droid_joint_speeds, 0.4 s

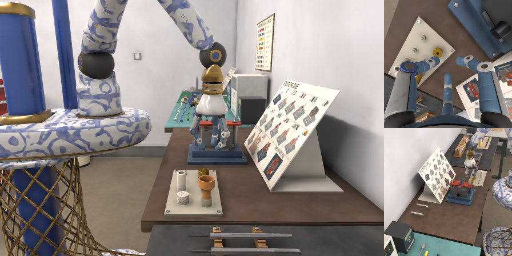R joints 65 35 37 119 -34 37 -4, 385 -225 99, 0 1 -100, 100 -3 0, 39, tips 0 -27 147, 23 13 146, -24 14 147. Torso joints 571. Base. Camera 156 -967 337, 22 95 -24, 97 -23 -1

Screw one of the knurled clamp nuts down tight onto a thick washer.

[0.07, 0.21, -0.13, 0.11, -0.37, -0.26, -0.23, 0.73, 0.000, 0.000, 0.000, 0.000, 0.000, 0.000, 0.000, 0.000, 0.000, -0.003, 0.000, 0.000, 0.000]
